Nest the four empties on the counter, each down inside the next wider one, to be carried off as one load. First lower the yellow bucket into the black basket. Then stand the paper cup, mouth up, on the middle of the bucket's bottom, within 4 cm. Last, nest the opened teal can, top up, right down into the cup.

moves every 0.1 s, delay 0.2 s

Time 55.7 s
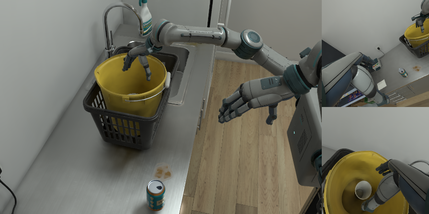C543 R481694507493599487414500552092t515494622i521601620m504601623r487601620l472600600e586673525 L555636390486599501599514491093t515510622i521397619m504395623r487394619l472398598e604663341

R510493448502490499500t500504501i500498501m500499500
R508502445502489498500t500501500i500499500m501500500e495497484
R508505446502489498500t500503500i500498501m500499500e493501483
R508509447501488497500t500502500e493501482
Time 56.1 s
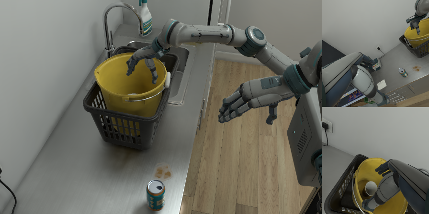C543 R486689489494599490409499541088t515496623i521598621m504600623r487600620l472598601e587669521 L554636390486599501599514491093t515510622i521397619m504395623r487394619l472398598e604663341

R508512447501488497500t500497499i499500500m500501500e493501481
R508516448502488498500t500498500i500501500m500499500e493503481
R508519449502489498500e492506480
R508522450501489498500e492507480
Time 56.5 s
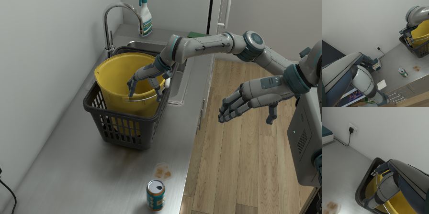C543 R490695463500600493403502523088t515496622i521598621m504600623r487600620l472598601e583669511 L554636390486599501599514491093t515510622i521397619m504395623r487394619l472398598e604663341

R507524451501489498500e493508480
R507528453502488498500t500500499e492510479
R507529455501489498500e492512479
R507532455501489498500e493514477
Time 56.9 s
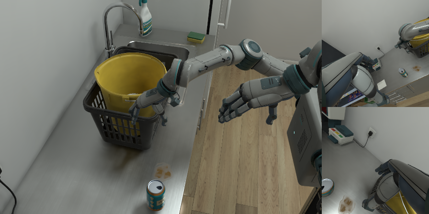C543 R494705442504600496400504506088t515496623i521598621m504599623r487600620l472598601e580673502 L554636390486599501599514491093t515510622i521397619m504395623r487394619l472398598e604663341

R507531456501489498500e494515475
R507532456502489498500e494517471
R506531458502490498500e497517470
R506532463501490499500e497518475
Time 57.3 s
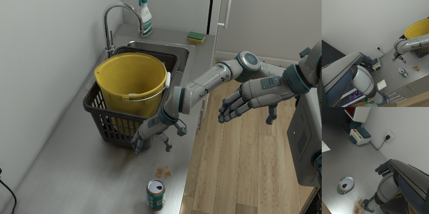C543 R497719423508600499401508489088t515496622i521598621m504599623r487600620l472598601e577679490 L554636390486599501599514491093t515510622i521397619m504395623r487394619l472398598e605663341

R505531472501491499500
R502525485500494499500
R500518496500496500500
R500510500
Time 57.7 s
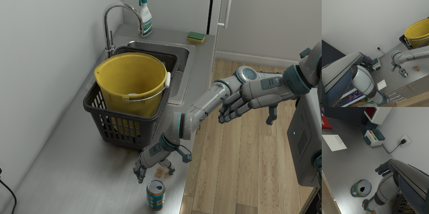C543 R500730410510599502403510477088t515496622i521598621m504599623r487600620l472598601e576685482 L554636389486599501599514491093t515510622i521397619m504395623r487394619l472398598e605663341

hold
hold
hold
hold
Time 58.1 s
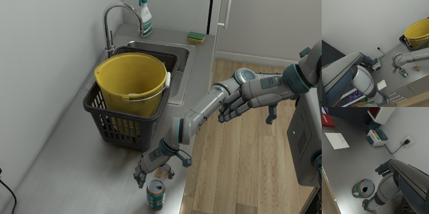C543 R500734410510599503404510475088t515496622i521598621m504599623r487600620l472598601e576687482 L554636390486599501599514491093t515510622i521397619m504395623r487394619l472398598e604663341

R499508502
R498516503
R498521503
R499523501
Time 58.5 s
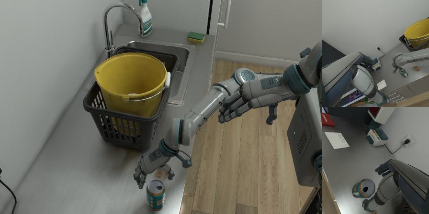C543 R499737411510599502404510475088t515496622i521598621m504599623r487600620l472598601e575688482 L554636390486599501599514491093t515510622i521397619m504395623r487394619l472398598e605663341

R500523500e496513502
R500521500t500507500i500495501m500495499r500495500l500498501e497512502
R500518501t500513500i500489502m500489500r500489500l500494503
R500513501t500513500m500488500r500489500
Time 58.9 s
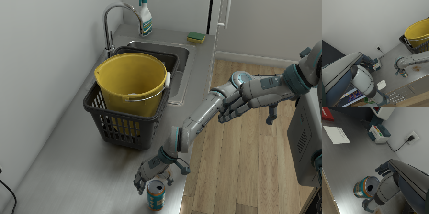C543 R499746411510599503404510475088t515496622i521598621m504599623r487599620l472598601e575692483 L554636390486599501599514491093t515510622i521397619m504395623r487394619l472398598e604663341

R500507500t500511500i500489501m500487500r500490500l501493503
Rt500508500i500491500m500494500r500490500l501490503
Rt500502501i500497500m499500500r500495500l501491503
Rt500501500i500498500m500501500r500495500
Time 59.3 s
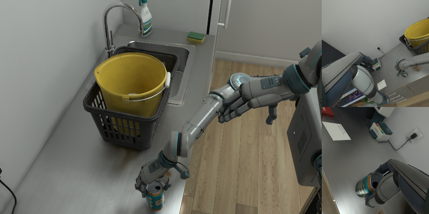C543 R499751411510599503404510475062t515509622i521585623m504585623r487585620l472588605e574694484 L554636390486599501599514491093t515510622i521397619m504395623r487394619l472398598e604663341

R500498500t500502500m500499500
R500491500t500506500i499494501m500496500r500496500l500497501
R500482501t500507500m500495500r500496500l500496501
R499469503500501500500t500507499i500493500r500496500l500496501
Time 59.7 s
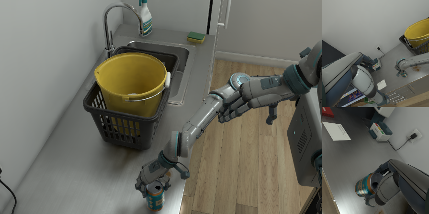C543 R499749411510599502404510475062t515508622i521585623m504585623r487580620l473582606e574693484 L554636390486599501599514491093t515510622i521397619m504395623r487394619l472398598e605663341

R499460507500502500500t500507499
R499453513500503501500t500506499e503481508
R499451519500504502500e503479512
R498450522500505502500e505478511
